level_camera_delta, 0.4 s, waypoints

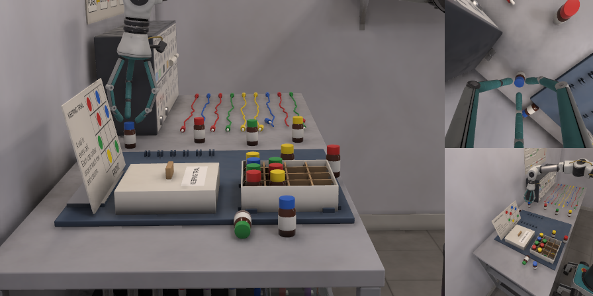R -234 325 1585, -14 99 1, 23 4 -97, 34, tips 0 -23 199, 20 12 199, -20 12 199. Base. Camera 403, -1 25 97, 100 2 0

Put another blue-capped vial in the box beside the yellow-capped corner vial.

R500518501500500500487t500508500i494496500m505497500
